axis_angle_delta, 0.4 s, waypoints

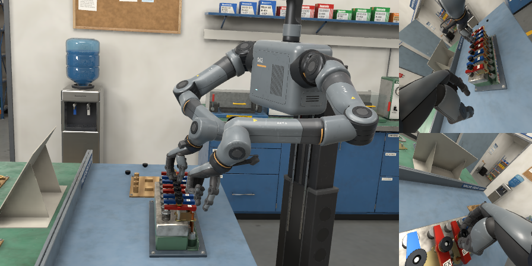R 467 -32 179, 0 0 -100, 29 -96 0, 17, tips 17 30 123, 25 64 125, 6 64 124, -14 43 56. L 538 300 217, 17 4 -98, -25 97 0, 13, tips 16 -26 123, 25 -67 125, 6 -43 74, -13 -40 67. Base. Camera 1129 1417 719, -44 -87 -23, -89 45 5

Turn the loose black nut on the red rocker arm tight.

right position: 0.1 0.0 0.0; rotation: -0.01 0.00 1.00 16.7; gripper: 2.4; thumb: 0.0 -0.2 0.0; index: 0.0 0.3 0.0; middle: 0.0 0.3 0.0; ring: 0.0 0.0 0.0
left position: 0.1 0.1 0.0; gripper: 1.2; thumb: 0.0 0.0 0.0; index: 0.0 0.1 0.0; middle: 0.0 0.0 0.0; ring: 0.0 0.0 0.0
base: 0.0 0.0 0.0
